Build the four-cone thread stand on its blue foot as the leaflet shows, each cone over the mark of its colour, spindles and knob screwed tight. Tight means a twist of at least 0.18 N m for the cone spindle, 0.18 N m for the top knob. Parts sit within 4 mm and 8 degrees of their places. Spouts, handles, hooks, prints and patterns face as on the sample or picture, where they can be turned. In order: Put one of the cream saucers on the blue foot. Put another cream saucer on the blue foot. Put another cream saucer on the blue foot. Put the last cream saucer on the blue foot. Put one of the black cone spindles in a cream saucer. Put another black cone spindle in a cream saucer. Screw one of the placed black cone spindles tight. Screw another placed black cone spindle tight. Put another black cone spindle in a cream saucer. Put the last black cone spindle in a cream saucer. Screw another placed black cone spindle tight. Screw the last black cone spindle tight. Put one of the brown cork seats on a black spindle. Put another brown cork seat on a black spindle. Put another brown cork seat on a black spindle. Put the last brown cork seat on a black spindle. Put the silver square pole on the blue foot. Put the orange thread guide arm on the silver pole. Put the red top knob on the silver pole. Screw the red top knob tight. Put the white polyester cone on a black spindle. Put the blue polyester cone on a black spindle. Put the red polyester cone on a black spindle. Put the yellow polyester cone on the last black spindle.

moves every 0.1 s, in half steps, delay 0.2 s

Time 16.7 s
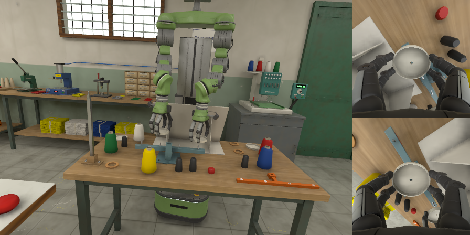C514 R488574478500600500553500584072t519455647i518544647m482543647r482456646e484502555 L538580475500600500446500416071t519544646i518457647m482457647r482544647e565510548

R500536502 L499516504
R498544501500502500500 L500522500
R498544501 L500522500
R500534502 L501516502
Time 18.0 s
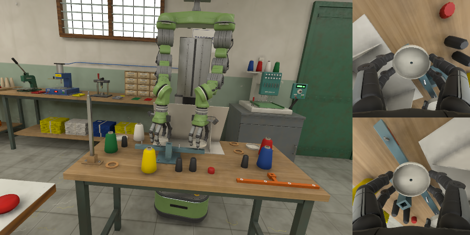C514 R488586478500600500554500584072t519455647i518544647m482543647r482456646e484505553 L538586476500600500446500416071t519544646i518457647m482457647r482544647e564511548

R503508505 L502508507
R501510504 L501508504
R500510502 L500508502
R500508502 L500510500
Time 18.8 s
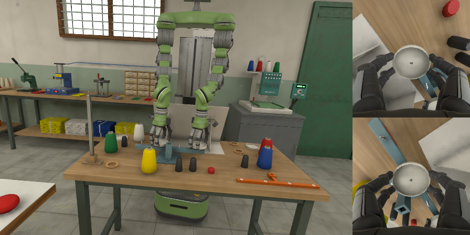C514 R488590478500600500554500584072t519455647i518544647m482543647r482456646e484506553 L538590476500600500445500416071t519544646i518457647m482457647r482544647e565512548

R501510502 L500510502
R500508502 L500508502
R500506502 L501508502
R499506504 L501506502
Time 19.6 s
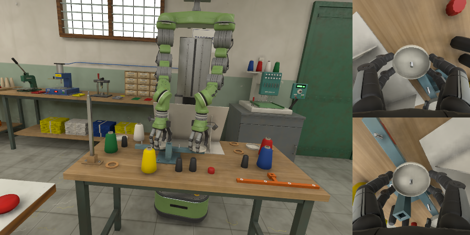C514 R489593478500600500554500584072t519455647i518544647m482543647r482456646e484506552 L538593476500600500445500416071t519544646i518457647m482457647r482544647e564513547

Rt500499500i500501500m500501500r500499500 Lt500501500i500499500m500499500r500501500
Rt500499500i500501500m500501500r500499500 Lt500501500i500499500m500499500r500501500
Rt500498500i500502500m500502500r500498500 L500498502t500502500i500498500m500498500r500502500
Rt500498500i500502500m500502500r500498500 Lt500502500i500498500m500498500r500502500
Rt500495500i500506500m500507500r500494500 Lt500506500i500494500m500494500r500506500
Rt500496500i500505500m500506500r500495500 Lt500505500r500505500
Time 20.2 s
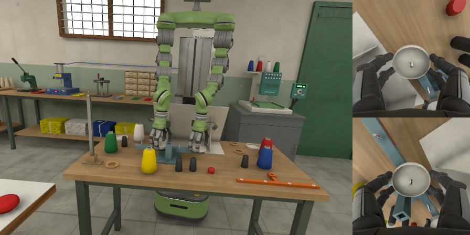C514 R488593479500600500554500584076t519453647i518546647m482545647r482454646e484506552 L538593476500600500445500416075t519546646i518455647m482454647r482546647e564513547

Lr500503500
Rr500499500
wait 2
R500496502 L500496502
R500490502 L500488502
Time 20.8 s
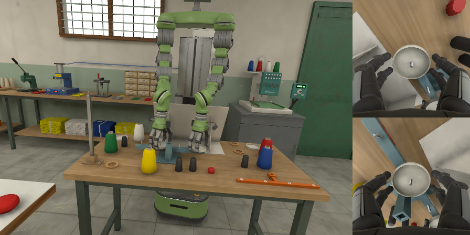C514 R488593479500600500554500584085t519449647i518551647m482551647r482449646e484506552 L538593476500600500445500416086t519551646i518449647m482449647r482551647e564513547

R500480502 L501478502500498500500
R497466503498504500500 L510466501500494500500
R491454504498508500500 L523458500500488498500
R471450507500512500500 L550452496500484500500
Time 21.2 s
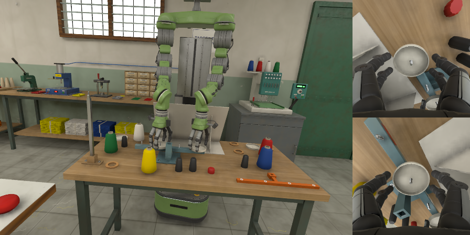C514 R488590478500600500555500584085t519449647i518551647m482551647r482449646e484506553 L539589476500600500447500415086t519551646i518449647m482449647r482551647e565512548

R448448509502512500500 L578454493500486500500
R422450515502512500500 L606460490500488500500
R403456523500512500500 L622468490500488498500
R393462531500510500500 L631480494500486498500
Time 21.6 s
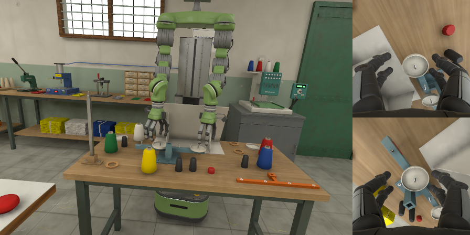C514 R478580480500600500562500579085t519449647i518551647m482551647r482449646e480505557 L554580475500600500456499410086t519551646i518449647m482449647r482551647e570512550

R391470540502508500500 L628492502500486498500
R393480549502506500500 L624504517500486498500
R394490558 L615514535500488498500
R401504566500504500500 L606524560500490498500
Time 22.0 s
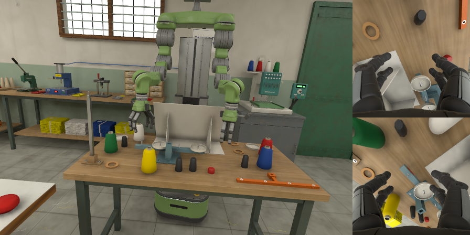C514 R459574486501600500566500575085t519449647i518551647m482551647r482449646e474505561 L577578474500600500464500407086t519551646i518449647m482449647r482551647e577511551

R406516571500504500500 L597528580500492498500
R414530577501504502500 L587534596500492498500
R420540581501504502500e486512540 L579536603500492498500
R429552583501508502500e490514541 L579540603500490498500
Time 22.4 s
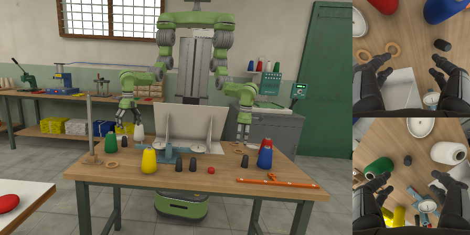C514 R437576501501600500568500573085t519449647i518551647m482551647r482449646e467508572 L600584490500600500471500404086t519551646i518449647m482449647r482551647e583515565

R438560581500510500500e492518539 L580542599500486498500
R454568577500512500500e499524537 L582544591500482500500
R469566566500514502500 L583542579500480498500
R484558554501514502500 L574538564500480498500
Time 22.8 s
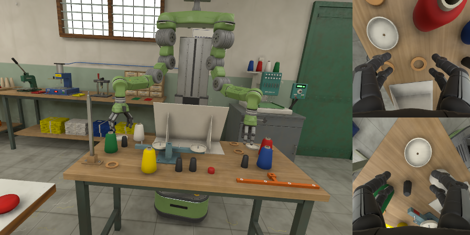C514 R423588518501600500573499568085t519449647i518551647m482551647r482449646e465512580 L617592510499600500480499402086t519551646i518449647m482449647r482551647e582518578

R494548542501514502500 L562530549502482499500
R499534529500510502500 L542520529500486498500
R499522518500506502500 L527512517500490498500
R500510508 L512506509
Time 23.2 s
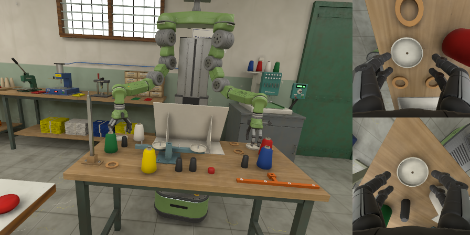C514 R421598526501600500579499562085t519449647i518551647m482551647r482449646e466515584 L629598520499600500492500400086t519551646i518449647m482449647r482551647e582519580

hold
hold
R500498502
hold
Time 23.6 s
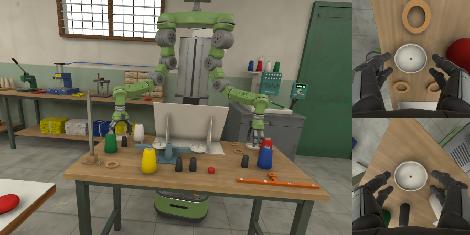C514 R421600527500600500580500560085t519449647i518551647m482551647r482449646e467516585 L631599521500600500495500400086t519551646i518449647m482449647r482551647e583520579

hold
R500506500 L500506502
R500514500 L500514502
R500520500 L500522502
R500522502500500498500 L500526502
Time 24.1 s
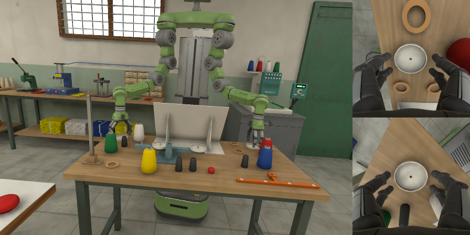C514 R421601527500600500580500560085t519449647i518551647m482551647r482449646e467516585 L631601522500600500495500400086t519551646i518449647m482449647r482551647e583520579

R498518500 L499522504
R500514502 L501514502
L501506502
hold
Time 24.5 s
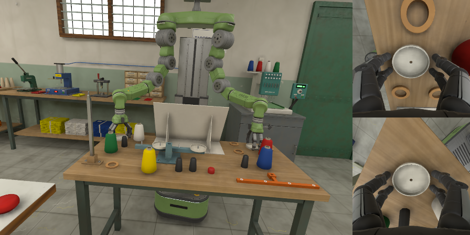C514 R421605527501600500580499560085t519449647i518551647m482551647r482449646e465516584 L631605522500600500495500400086t519551646i518449647m482449647r482551647e584521579

hold
hold
Rt500504500i500497500m500497500r500503500 Lt500494500i500502500m500502500r500498500
Rt500506500i500495500m500495500r500506500 Lt500492500i500504500m500505500r500496500
Lt500494500
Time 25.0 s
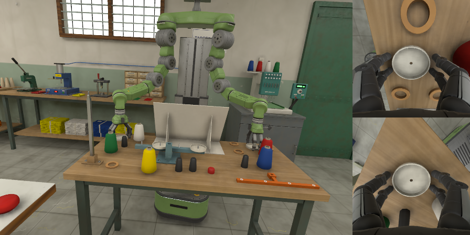C514 R421606527500600500580500561085t519449647i518551647m482551647r482449646e466517584 L631606522500600500495500400086t519551646i518449647m482449647r482551647e584521579

Ri500495500m500495500r500506500 Li500504500m500505500r500496500
Ri500495500m500495500r500506500 Li500504500m500505500r500496500
Ri500495500m500495500r500506501 Lt500504500i500505500m500499500r500496500
Rt500496500i500499500m500499500r500506501 Lt500504500m500499500r500496500
Rt500501500i500496500m500496500 Lt500499500i500502500m500502500r500498500
